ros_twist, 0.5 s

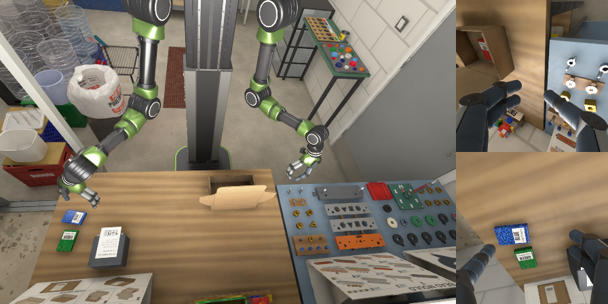R 493 -559 915, 20 -6 -98, 27 96 0, 103, tips 0 -61 146, 12 59 147, -12 60 146. L 461 379 949, 32 -50 -80, 19 87 -46, 30, tips 0 25 146, 12 -23 147, -12 -23 147. Base. Camera 895 -109 1853, -54 17 -82, 13 98 12

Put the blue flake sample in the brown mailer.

right_twist: {linear: {x: -0.001, y: -0.001, z: 0.000}, angular: {x: 0.00, y: 0.00, z: 0.00}}
right_gripper: {position: 0.104}
right_thumb: {thumb_x: 0.000, thumb_y: 0.000, thumb_z: 0.000}
right_index: {index_x: 0.000, index_y: 0.000, index_z: 0.000}
right_middle: {middle_x: 0.000, middle_y: 0.000, middle_z: 0.000}
left_twist: {linear: {x: -0.001, y: -0.001, z: 0.001}, angular: {x: 0.00, y: 0.00, z: 0.00}}
left_gripper: {position: 0.030}
left_thumb: {thumb_x: 0.000, thumb_y: 0.000, thumb_z: 0.000}
left_index: {index_x: 0.000, index_y: 0.000, index_z: 0.000}
left_middle: {middle_x: 0.000, middle_y: 0.000, middle_z: 0.000}
cmd_vel: {linear: {x: 0.052, y: -0.142}, angular: {z: 0.004}}
